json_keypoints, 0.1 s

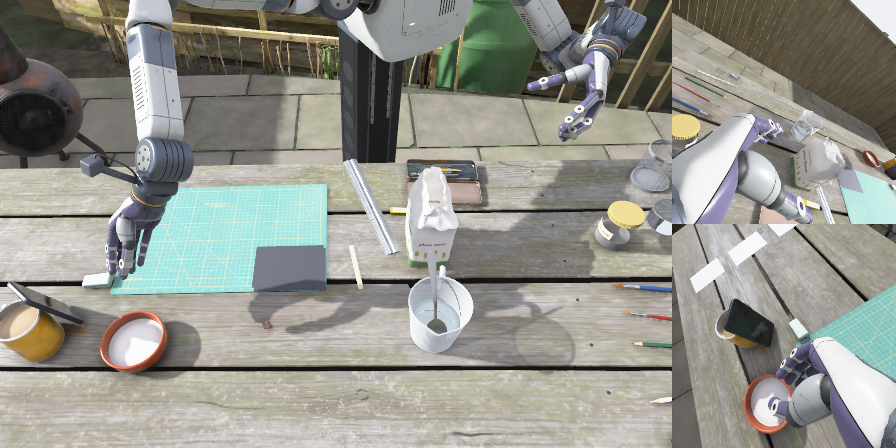R 332 -804 892, 60 -51 -62, -80 -32 -51, 25, tips 15 27 124, 21 67 125, 4 67 126, -12 68 122, -27 70 110. L 475 26 1002, -25 -88 -40, -97 22 13, 96, tips 15 12 123, 21 -106 124, 4 -106 125, -13 -107 122, -28 -104 102. Camera 931 -675 1577, -56 28 -78, 49 87 -3
{"right": {"points": [259.9, -743.5, 965.8, 350.1, -796.8, 903.1, 314.1, -811.4, 880.0], "thumb": [15.2, 26.6, 124.3], "index": [20.9, 66.8, 125.0], "middle": [4.1, 67.0, 125.7], "ring": [-12.4, 68.2, 121.8], "little": [-27.2, 69.9, 109.5]}, "left": {"points": [505.5, 131.3, 1050.5, 418.9, 38.6, 1009.7, 531.1, 12.9, 994.8], "thumb": [15.0, 12.0, 123.1], "index": [21.1, -105.6, 124.2], "middle": [4.0, -106.2, 125.3], "ring": [-12.6, -106.9, 121.5], "little": [-28.1, -104.4, 102.2]}}

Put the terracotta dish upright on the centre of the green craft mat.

{"right": {"points": [269.9, -762.9, 927.1, 354.1, -815.3, 855.6, 315.4, -829.9, 835.6], "thumb": [15.0, 26.4, 124.4], "middle": [4.1, 66.9, 125.7], "ring": [-12.5, 67.4, 121.8], "little": [-27.2, 69.7, 109.5]}, "left": {"points": [505.7, 131.0, 1050.5, 419.0, 38.4, 1009.6, 531.1, 12.6, 994.8]}}
